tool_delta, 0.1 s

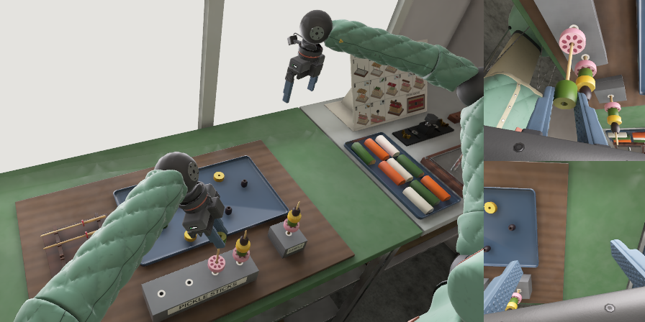R 252 611 1000, 0 100 0, 73 0 69, 110. L 38 722 520, 50 87 -7, 14 0 99, 26. Base. Camera 1809, 8 67 73, 99 -12 0

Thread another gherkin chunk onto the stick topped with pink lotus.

R500500500 L511500519500500500498 B500500500
